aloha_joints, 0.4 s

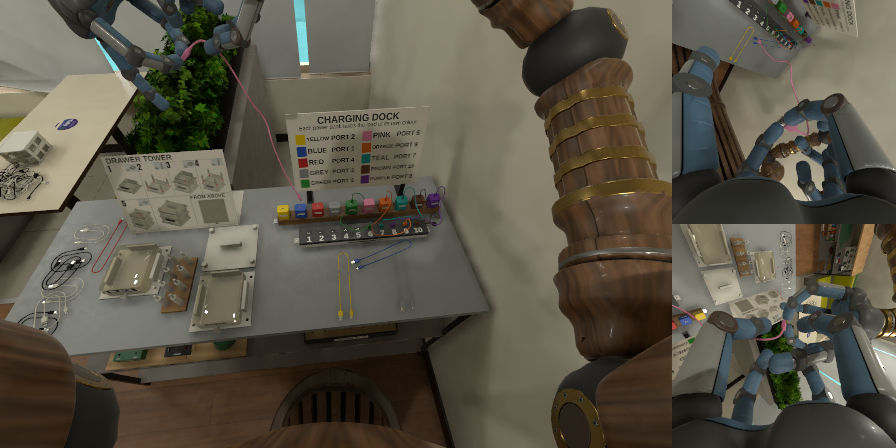R joints 16 100 -60 91 108 -75 36, 620 217 728, 0 70 -71, 70 50 50, 56, tips 0 -38 179, 38 0 179, 0 38 179, -38 0 179. L joints 65 93 -60 97 132 -91 -137, 621 272 673, 0 -69 -72, 100 -2 2, 8, tips 0 14 163, 115 0 177, 0 -15 163, -116 0 177. Torso joints 511. Base. Head 0 54. Camera 112 3 886, 58 0 -81, 0 -100 0
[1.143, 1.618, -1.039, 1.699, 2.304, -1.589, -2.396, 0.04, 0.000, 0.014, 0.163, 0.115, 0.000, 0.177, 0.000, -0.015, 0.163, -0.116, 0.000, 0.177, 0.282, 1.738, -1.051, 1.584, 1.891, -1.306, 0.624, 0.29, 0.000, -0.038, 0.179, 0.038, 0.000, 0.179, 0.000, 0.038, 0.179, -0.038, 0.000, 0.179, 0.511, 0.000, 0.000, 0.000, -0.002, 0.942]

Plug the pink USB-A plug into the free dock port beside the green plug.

[1.143, 1.618, -1.039, 1.698, 2.304, -1.589, -2.396, 0.00, 0.000, 0.009, 0.160, 0.115, 0.000, 0.177, 0.000, -0.007, 0.158, -0.116, 0.000, 0.177, 0.283, 1.738, -1.050, 1.585, 1.891, -1.306, 0.624, 0.29, 0.000, -0.038, 0.179, 0.038, 0.000, 0.179, 0.000, 0.039, 0.179, -0.038, 0.000, 0.179, 0.511, 0.000, 0.000, 0.000, -0.001, 0.943]
